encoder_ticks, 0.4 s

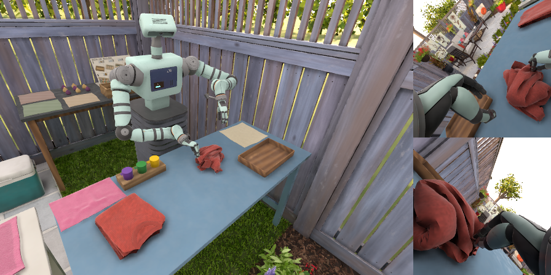R joints 29 24 -68 99 -19 -79 110, 458 -32 51, 57 5 -82, 81 8 58, 0, tips 12 33 105, 18 41 105, 3 40 106. L joints 49 58 -45 126 73 -91 78, 449 155 222, 0 -1 -100, -94 34 0, 35, tips 13 -15 104, 18 -63 105, 4 -63 105. Torso joints 288. Base. Camera 1176 -657 775, -61 59 -53, 67 74 4
2378,2326,1274,3178,1827,1148,3302,0,12,33,105,18,41,105,3,40,106,2602,2713,1539,3487,2880,1010,2934,35,13,-15,104,18,-63,105,4,-63,105,288,0,0,2048

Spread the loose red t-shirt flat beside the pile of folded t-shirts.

2379,2330,1288,3204,1860,1137,3275,0,16,63,90,15,22,95,5,28,99,2602,2713,1539,3487,2880,1010,2934,36,13,-15,104,18,-64,105,3,-63,105,288,0,0,2048
